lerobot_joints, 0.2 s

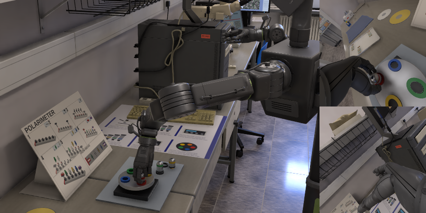R joints 6 43 33 139 69 -68 91, 443 -272 471, 48 86 -15, 87 -49 -6, 81, tips 13 -10 103, 18 89 104, 3 90 105, -11 90 102, -24 88 86. L joints 88 63 -121 102 68 -80 154, 429 392 88, 7 -19 -98, 29 -94 20, 31, tips 12 -18 104, 20 -61 105, 5 -61 105, -8 -33 55, -18 -33 50. Torso joints 780. Base. Camera -402 1450 871, 54 -76 -36, -81 -58 0
{"right_j1.pos": 6.5, "right_j2.pos": 42.5, "right_j3.pos": 32.7, "right_j4.pos": 139.4, "right_j5.pos": 69.5, "right_j6.pos": -68.0, "right_j7.pos": 90.7, "right_grip.pos": 100, "right_thumb_x.pos": 12.5, "right_thumb_y.pos": -10.4, "right_thumb_z.pos": 103.3, "right_index_x.pos": 17.8, "right_index_y.pos": 89.0, "right_index_z.pos": 104.3, "right_middle_x.pos": 3.3, "right_middle_y.pos": 89.6, "right_middle_z.pos": 105.3, "right_ring_x.pos": -10.6, "right_ring_y.pos": 89.9, "right_ring_z.pos": 102.2, "right_little_x.pos": -23.6, "right_little_y.pos": 87.8, "right_little_z.pos": 85.8, "left_j1.pos": 87.9, "left_j2.pos": 63.4, "left_j3.pos": -121.0, "left_j4.pos": 102.4, "left_j5.pos": 67.6, "left_j6.pos": -80.3, "left_j7.pos": 154.0, "left_grip.pos": 39, "left_thumb_x.pos": 12.3, "left_thumb_y.pos": -17.5, "left_thumb_z.pos": 104.4, "left_index_x.pos": 20.5, "left_index_y.pos": -61.3, "left_index_z.pos": 105.0, "left_middle_x.pos": 5.4, "left_middle_y.pos": -61.5, "left_middle_z.pos": 105.5, "left_ring_x.pos": -8.4, "left_ring_y.pos": -33.4, "left_ring_z.pos": 55.4, "left_little_x.pos": -18.1, "left_little_y.pos": -33.0, "left_little_z.pos": 50.2, "t1.pos": 779.6, "forward.pos": 0.0, "left.pos": 0.0, "turn_left.pos": 0.0}

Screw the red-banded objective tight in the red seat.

{"right_j1.pos": 6.1, "right_j2.pos": 42.2, "right_j3.pos": 32.9, "right_j4.pos": 139.5, "right_j5.pos": 69.5, "right_j6.pos": -67.9, "right_j7.pos": 90.4, "right_grip.pos": 100, "right_thumb_x.pos": 12.5, "right_thumb_y.pos": -10.3, "right_thumb_z.pos": 103.3, "right_index_x.pos": 17.8, "right_index_y.pos": 89.0, "right_index_z.pos": 104.3, "right_middle_x.pos": 3.3, "right_middle_y.pos": 89.6, "right_middle_z.pos": 105.3, "right_ring_x.pos": -10.6, "right_ring_y.pos": 89.9, "right_ring_z.pos": 102.2, "right_little_x.pos": -23.6, "right_little_y.pos": 87.8, "right_little_z.pos": 85.8, "left_j1.pos": 89.6, "left_j2.pos": 60.4, "left_j3.pos": -123.1, "left_j4.pos": 97.9, "left_j5.pos": 76.4, "left_j6.pos": -81.7, "left_j7.pos": 164.9, "left_grip.pos": 39, "left_thumb_x.pos": 12.1, "left_thumb_y.pos": -17.7, "left_thumb_z.pos": 104.4, "left_index_x.pos": 20.5, "left_index_y.pos": -60.6, "left_index_z.pos": 104.9, "left_middle_x.pos": 5.4, "left_middle_y.pos": -61.5, "left_middle_z.pos": 105.4, "left_ring_x.pos": -8.4, "left_ring_y.pos": -33.3, "left_ring_z.pos": 55.4, "left_little_x.pos": -17.9, "left_little_y.pos": -33.0, "left_little_z.pos": 50.3, "t1.pos": 781.6, "forward.pos": 0.1, "left.pos": 0.0, "turn_left.pos": 0.0}
